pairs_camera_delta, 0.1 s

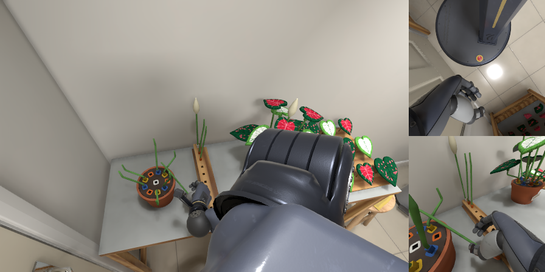R -61 220 787, -52 19 83, 62 -59 52, 23, tips 15 28 125, 21 66 125, 4 66 125, -9 33 67, -20 34 63. L -51 1000 507, 22 97 -7, 9 -9 -99, 21, tips 15 -29 124, 21 -64 125, 4 -65 125, -12 -65 122, -28 -67 109. Base. Head -56 49. Camera 1636, 0 -66 -75

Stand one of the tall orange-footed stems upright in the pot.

R: position x=-8 y=+2 z=+12 rotation rx=-0.1 ry=+0.0 rz=+0.0 grip=-1 thumb thumb_x=+0 thumb_y=+0 thumb_z=+0 index index_x=-1 index_y=+0 index_z=+0 middle middle_x=+0 middle_y=+0 middle_z=+0 ring ring_x=-1 ring_y=+0 ring_z=+0 little little_x=+1 little_y=+0 little_z=+0 | L: position x=+0 y=+0 z=+0 grip=+1 thumb thumb_x=+0 thumb_y=+0 thumb_z=+0 index index_x=+0 index_y=+0 index_z=+0 middle middle_x=+0 middle_y=+0 middle_z=+1 little little_x=+0 little_y=+0 little_z=+0 | base forward=+0 left=+0 turn_left=+0.0
